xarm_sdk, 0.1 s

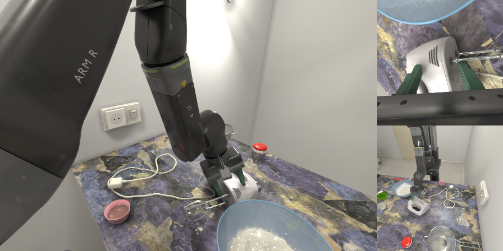R 566 31 74, 35 -21 -91, -77 48 -41, 64. Camera 192 -178 457, 62 67 -40, 74 -68 1
arm.set_servo_cartesian([566.1, 31.1, 73.7, -155.9, 0.3, -121.8])
arm.set_gripper_position(493)

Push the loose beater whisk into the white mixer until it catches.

arm.set_servo_cartesian([567.5, 28.9, 68.3, -154.8, 0.1, -122.8])
arm.set_gripper_position(461)
